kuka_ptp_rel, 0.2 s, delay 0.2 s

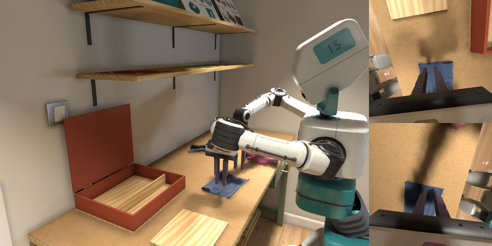R joints 111 25 -107 104 107 -78 -16, 419 -71 65, 0 1 -100, -100 -1 0, 24. L joints 110 34 -107 106 105 -79 -21, 433 123 64, 0 -2 -100, 100 1 0, 22. Torso joints 256. Base. Camera 30 1109 596, 49 -83 -25, -86 -51 -1

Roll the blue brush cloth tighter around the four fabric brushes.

R: PTP_REL {A1 0.31, A2 -0.07, A3 -0.03, A4 3.78, A5 -1.07, A6 0.73, A7 3.87}
R: GRIP(24.3)
L: PTP_REL {A1 0.24, A2 0.65, A3 -0.09, A4 3.46, A5 -0.90, A6 0.40, A7 2.85}
L: GRIP(24.7)
